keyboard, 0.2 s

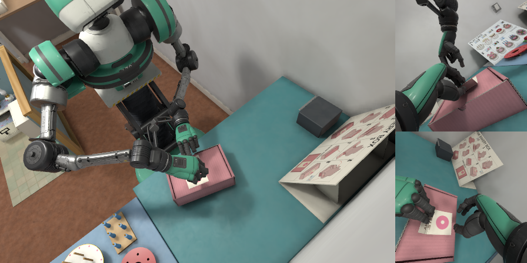R -145 743 338, 4 100 1, 100 -4 0, 30, tips 15 24 124, 23 69 125, 6 69 125, -10 40 66, -21 39 60. L -171 795 417, 20 69 -69, -18 72 67, 0, tips 16 -41 123, 24 -53 125, 6 -51 125, -10 -43 56, -22 -42 51. Camera 1633, -14 82 56, 98 17 0

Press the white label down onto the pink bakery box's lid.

R> a1 f13 w2
